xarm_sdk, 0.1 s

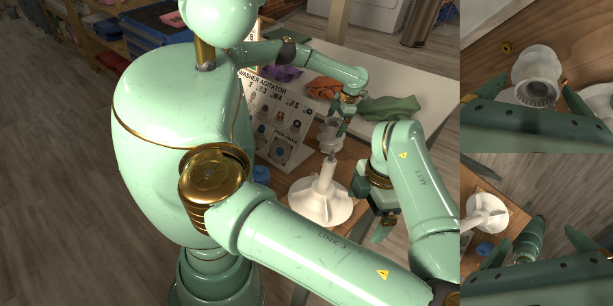R 369 -182 309, 0 0 -100, 0 -100 0, 110. L 529 365 121, -20 0 -98, -1 -100 0, 110. Base. Camera 72 -526 850, 2 73 -68, 100 -7 -5
right.set_servo_cartesian([369.2, -182.1, 308.9, -180.0, 0.2, 0.1])
right.set_gripper_position(850)
left.set_servo_cartesian([529.5, 364.8, 120.9, 179.7, 11.3, -0.4])
left.set_gripper_position(850)
base.move(0.0, 0.0, 0.0)

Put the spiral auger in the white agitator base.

right.set_servo_cartesian([369.1, -182.2, 308.9, -180.0, 0.2, 0.1])
left.set_servo_cartesian([529.4, 364.6, 120.3, 179.7, 11.3, -0.4])
left.set_gripper_position(559)
